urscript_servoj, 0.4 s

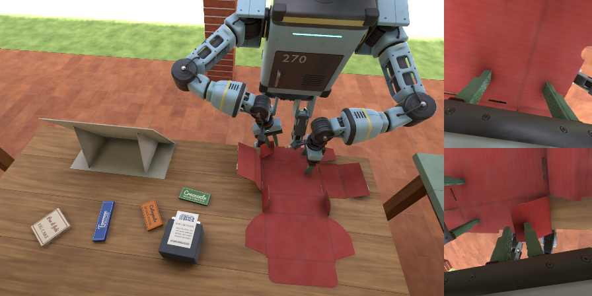R joints 83 45 -97 124 65 -59 77, 344 -97 63, 4 36 -93, 8 -93 -36, 22. L joints 82 22 -97 101 65 -79 -5, 390 53 15, 0 -1 -100, -100 -5 0, 90. Torso joints 482. Base. Camera 1016 -225 867, -61 -8 -79, -13 99 0
servoj([1.4501, 0.7875, -1.6889, 2.1569, 1.1330, -1.0315, 1.3440]) # right
rq_move(204) # right
servoj([1.4340, 0.3794, -1.6901, 1.7543, 1.1375, -1.3805, -0.0844]) # left
rq_move(47) # left
set_torso([0.482])
set_base([0.000, 0.000, 0.0000])

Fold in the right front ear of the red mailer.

servoj([1.3997, 0.7140, -1.7051, 2.0946, 1.0570, -1.0284, 1.3818]) # right
servoj([1.4225, 0.3760, -1.6975, 1.7358, 1.1288, -1.3637, -0.0949]) # left
set_base([0.000, 0.000, -0.0003])
